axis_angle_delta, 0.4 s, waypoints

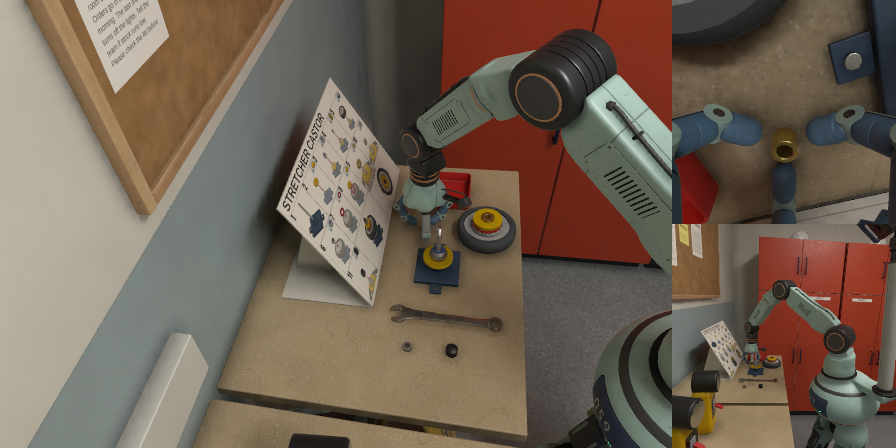R 280 -486 4, 0 -1 -100, 94 34 0, 34, tips 0 -25 132, 22 12 132, -22 12 132. Base. Camera 499 322 886, -2 -70 -71, -98 14 -11

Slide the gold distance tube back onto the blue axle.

position: 0.0 0.1 -0.3; rotation: -0.69 -0.14 -0.71 0.2; gripper: 2.9; thumb: 0.0 0.5 0.0; index: -0.4 -0.2 0.0; middle: 0.4 -0.2 0.0
base: 0.0 0.0 0.0
